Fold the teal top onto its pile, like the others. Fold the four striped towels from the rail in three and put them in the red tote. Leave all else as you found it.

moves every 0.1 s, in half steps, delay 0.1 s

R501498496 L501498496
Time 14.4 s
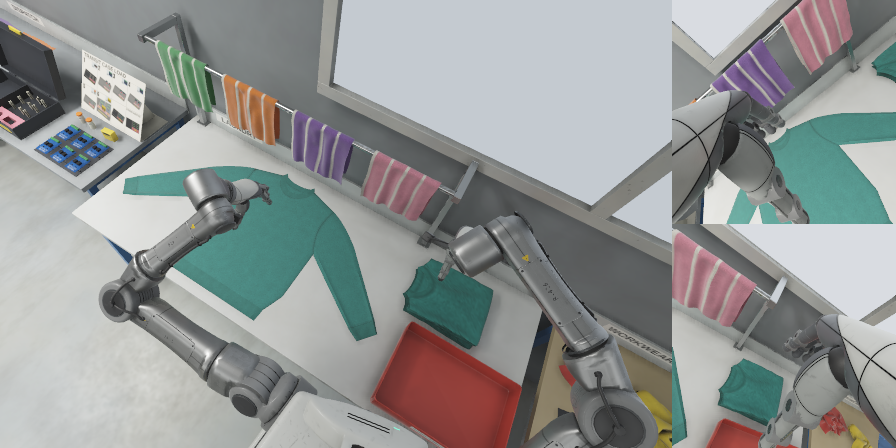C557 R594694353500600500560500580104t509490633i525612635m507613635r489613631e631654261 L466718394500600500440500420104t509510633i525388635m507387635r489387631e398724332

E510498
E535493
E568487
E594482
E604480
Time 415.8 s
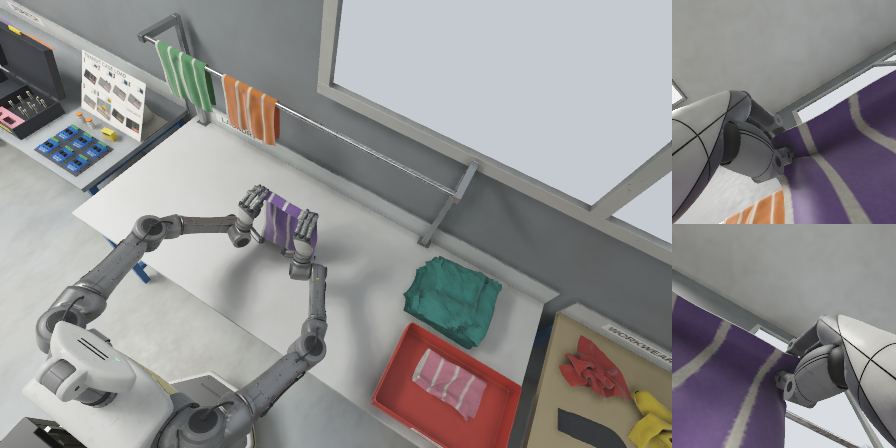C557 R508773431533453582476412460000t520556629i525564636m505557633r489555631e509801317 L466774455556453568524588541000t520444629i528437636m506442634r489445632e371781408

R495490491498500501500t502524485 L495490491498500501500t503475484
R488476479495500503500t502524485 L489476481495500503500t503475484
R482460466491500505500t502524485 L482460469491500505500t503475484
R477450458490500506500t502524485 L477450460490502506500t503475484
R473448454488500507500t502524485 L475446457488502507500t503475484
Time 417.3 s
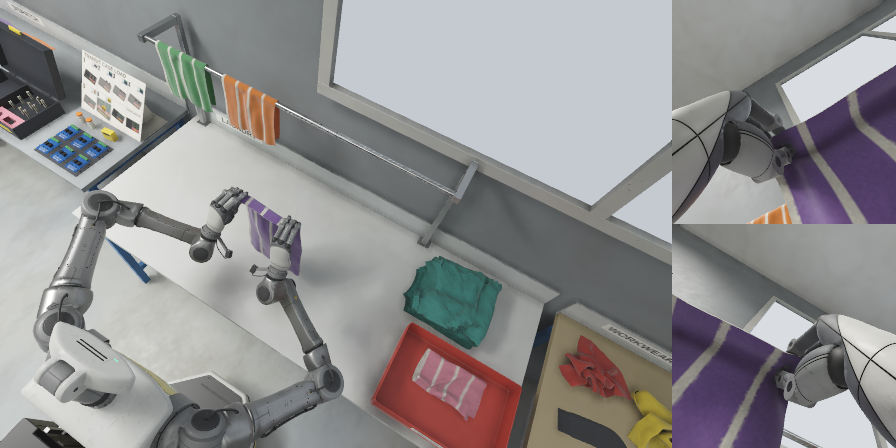C557 R492747404538487591493401489000t520556628i525564636m505557633r489555631e523804293 L451747429563487577507599512000t520444629i528437636m506442634r489445632e339756414

R469472448486500511500t502524485m500491496e497506499 L469472448485500509500t502475484e477480497
R472474452485500509500t502524485e499500505 L472474452483500507500t502475484e482482497
R476478456485500509500t502524485e501494509 L475478457486500508500t502475484e486482496
R480482463488500507500t502524485e499492510 L480482463488500507500t502475484
R484486472490502506500t502524485e498492513 L484486472490498506500t502475484
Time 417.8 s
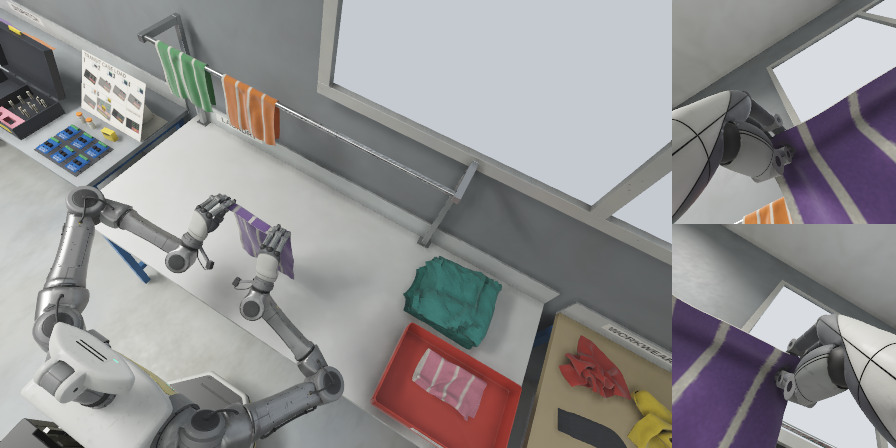C557 R485741392538504592502400504000t520557628i525565636m505557633r489555631e524804293 L443741417563504577498600497000t520443629i528437636m506442634r489445632e333750413

R488492479491502505500t502524485r500499500 L491492480491498505500t502475484
R492494486495500503500t502524485 L494496485495500503500t502475484
R495496491497500502500t502524485 L496498489497500502500t502475485i492527488
R498498492497500502500t502524485 L496498493497500502500t502475485
R499498494497500502500t502524485 L498496497497500502500t502475484
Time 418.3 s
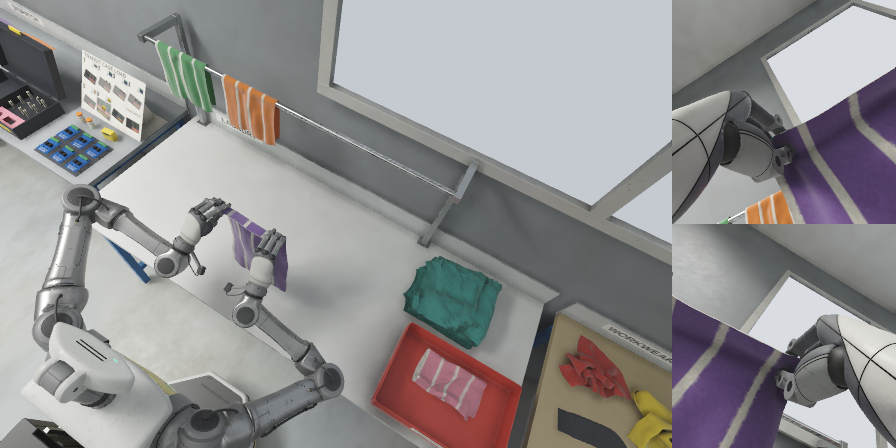C557 R482740388538512592506401511000t520557628i525565636m505557634r489555631e523803295 L441740412562512577494599490000t520443629i528437636m506442634r489445632e332748413

Rt502524485 L498496497t503475484i493528487r500501500
Rt502524485 Lt503475484
Rt502524485 Lt503475484m500510495
Rt502524485 Lt503475484
Rt502524485 Lt503475484
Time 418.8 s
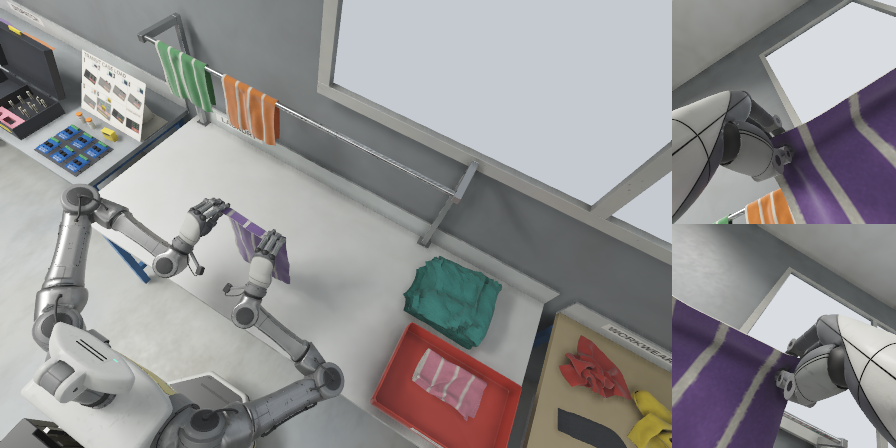C557 R482740387538514591507401512000t520557628i525565636m505557634r489555631e523803296 L440740412562514577493599488000t520443629i527436637m506442634r489446632e332748413

R502498503501502502500t502524485 L504500502t503475484
R507500512499502503500t502524485 L510502513498500501500t503475484
R516502528t502524485 L517504529497500502500t503475484
R524504541497500502500t502524485e504490502 L525504543497500502500t503475484e502496499
R534506554t502524485e505486504 L533504555t503475484e507494500
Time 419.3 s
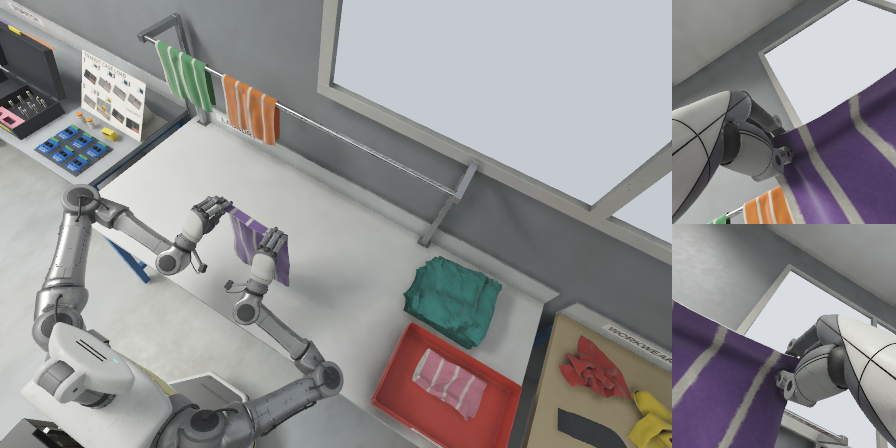C557 R484740390539515591508401513000t520557628i525565636m505557634r489555631e523803297 L442740415562515577492599487000t520443629i527436637m507442634r489446632e332748413

R540506564498500501500t502524485e502488508 L538504564498500501500t503475484e513498502
R544506571498498501500t502524485e499490514 L543506572497500502500t503475484e516502504
R545506576497498502500t502524485i495471487e497490518 L546508577t503475484e522504506
R546508577t502524485e494486525 L546508577498502501500t503475484e525504504
R546506577499500503500t502524485e491486528 L545506576498502501500t503475484e531504505
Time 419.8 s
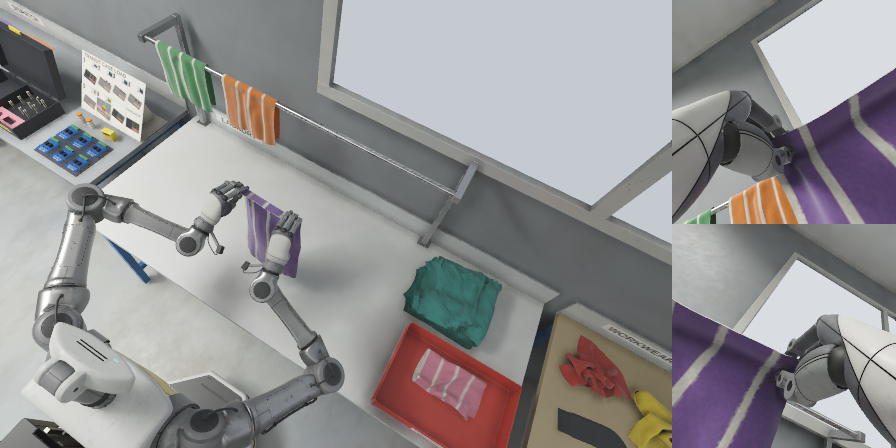C557 R495742409538518591509402516000t520557628i526565637m505557634r489555631e523799300 L453743433561518577491598484000t520443629i527436637m507442634r489446632e336748414

R543508572499500503500t502524485e488488528 L541506573497500502500t503475484e533506504
R539506565497500502500t502524485 L539506565497500502500t503475484e534506503
R536508558t502524485 L535508559497500502500t503475484e530510503
R533508552497500502500t502524485 L532508553t503475484e532512502
R532510553497500502500t502524485 L530510554497500502500t503475484e533508501
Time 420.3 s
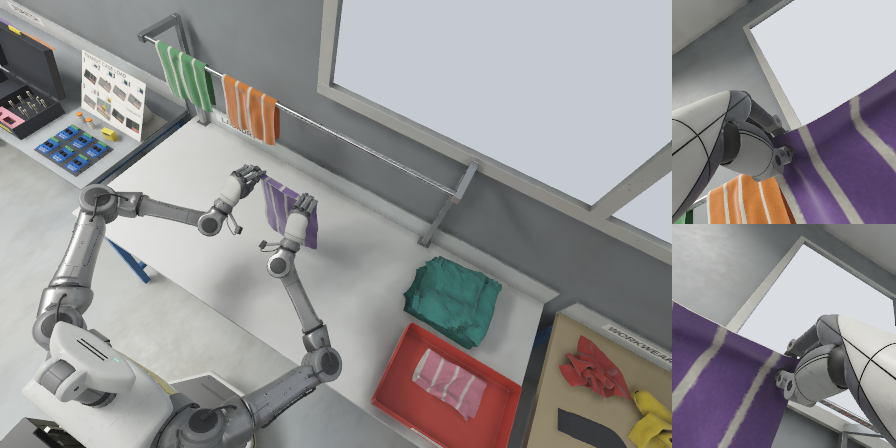C557 R506745428538520590511402518000t520557629i526565637m505557634r489555631e521796307 L465745453562521576490598482000t520443629i527436637m507442634r489446632e344749414

R532512553497500502500t502524485 L530512554497500502500t503475484e539506500
R532512553497498502500t502524485 L533512555495500503500t503475484
R533512552495500503500t502524485 L532512553t503475484
R531512552495500503500t502524485 L531512552497500502500t503475484
R529512550t502524485e478482534 L528512551495500503500t503475484e545510497
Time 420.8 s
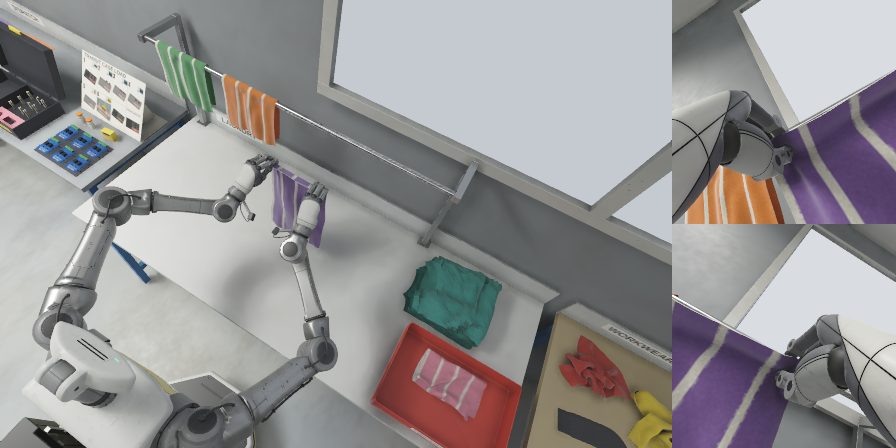C557 R515749443538525589513403521000t520557629i526565637m505557634r489555631e517793314 L474749468561524575488597478000t520443629i527436637m507442634r489446632e353752414

R527512546497500502500t502524485e478480534 L527512546t503475484e544506495
R527512542497500502500t502524485e478480534 L525510543498500504500t503475484
R522510538497500502500t502524485e477482532 L522510538498500504500t503475484
R520510534497500502500t502524485e479480531 L520508534497500502500t503475484
R516506528498500504500t502524485 L516508528497500502500t503475484
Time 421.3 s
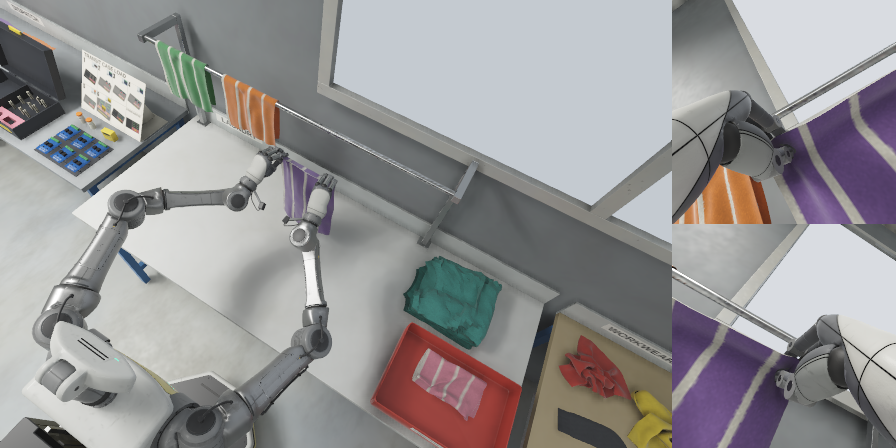C557 R523753456537528588515404524000t520557629i526565637m505557634r489555631e512788322 L481753481560529574485596475000t520443629i527436637m507442634r489446632e363753413

R512504521t502524485 L512504521t503475484
R506500510498500501500t502524485 L507500512t503475484
Rt502524485 Lt503475484
Rt502524485 Lt503475484
Rt502524485 Lt503475484
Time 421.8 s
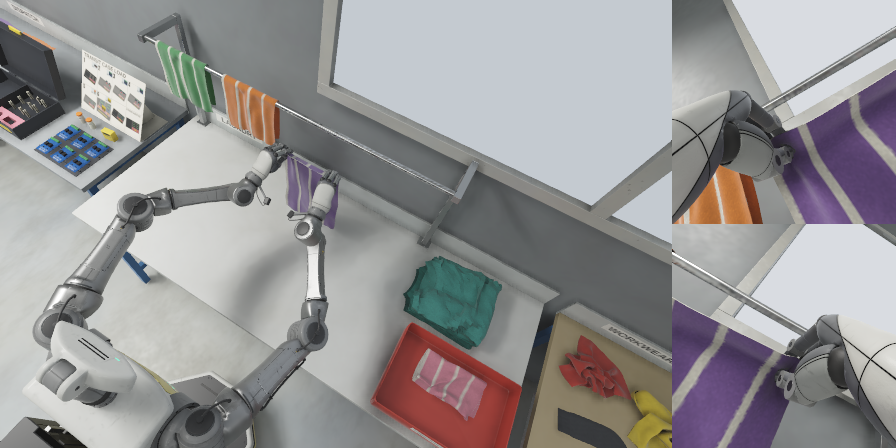C557 R526755462537531588516405526000t520557629i526565637m505557634r489555631e509785326 L485755486560530574484595474000t520443629i527436637m507442634r489446632e368755412

Rt502524485 Lt503475484
Rt502524485 Lt503475484
Rt502524485 Lt503475484
R497494495t502524485 Lt503475484
Rt502524485 Lt503475484
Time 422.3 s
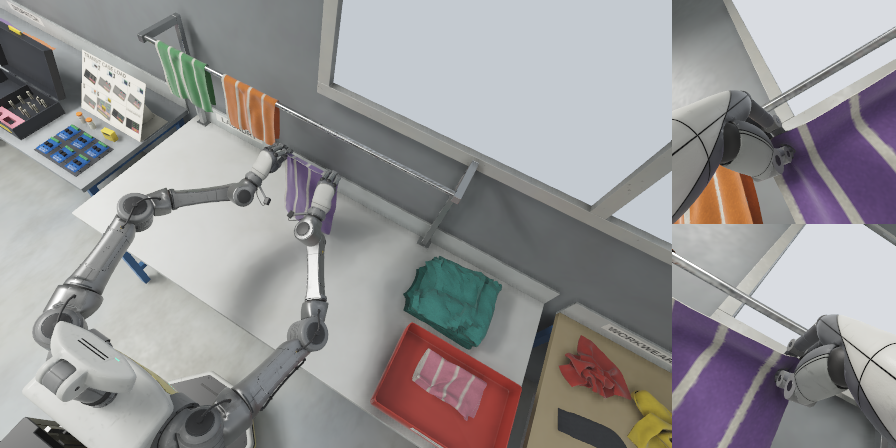C557 R526755462537531588516405526000t520557629i526565637m505557634r489555631e509785326 L485755486560530574484595474000t520443629i527436637m507442634r489446632e368755412

Rt502524485 Lt503475484
Rt502524485 Lt503475484
Rt502524485 Lt503475484
Rt502524485 Lt503475484
Rt502524485 Lt503475484
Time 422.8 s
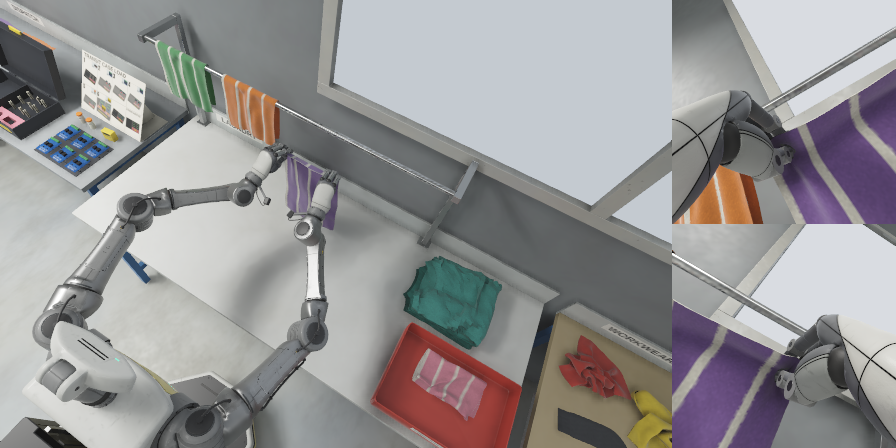C557 R526755461537531588516405526000t520557629i526565637m505557634r489555631e509785326 L485755486560530574484595474000t520443629i527436637m507442634r489446632e368755412

R499498494t502524485 L497498495t503475484
R493504483498500501500t502524485 L492504486497500502500t503475484
R485510471497500502500t502524485 L485512474495500503500t503475484
R480516463495500503500t502524485 L480516463493500504500t503475484
R477520458493500504500t502524485 L476520459491500505500t503475484e471496506
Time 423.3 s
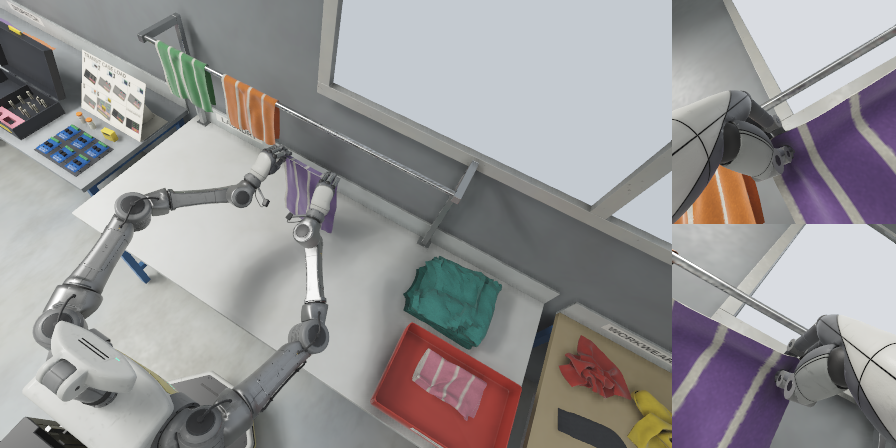C557 R525756459536532588517405528000t520557629i526565637m505557634r489555631e510788324 L483757484560532573483594472000t520443629i527436637m507442634r489446632e366755413

R473524454491498505500t502524485 L474524455491500505500t503475484
R472526449490498506500t502524485 L471526450491500505500t503475484
R468532442490500506500t502524485e524520462 L466532443491500508500t503475484e463500504
R462532436488500507500t502524485 L464534435489500509500t503475484e460496503
R458536429488500507500t502524485 L460536428486500508500t503475484e459498501
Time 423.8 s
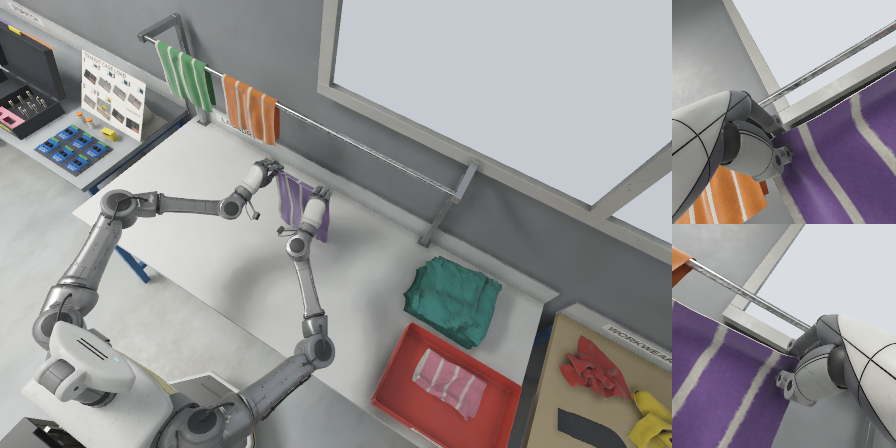C557 R517764447534541585521409535000t520557629i526565637m505557634r489555631e516794314 L476764472558541570479591464000t520443629i527436637m507442634r489446632e355754414

R459538427488500507500t502524485e510516478 L457538428486500508500t503475484e462500502
R462540432487500505500t502524485e508510479 L460540433488500507500t503475484e468502500
R464542440487500505500t502524485e508520467 L464542440490500506500t503475484e474506499
R470542446488500507500t502524485e503526470 L470544446488500507500t503475484
R471542450490500506500t502524485e503524473 L471542450488500507500t503475484
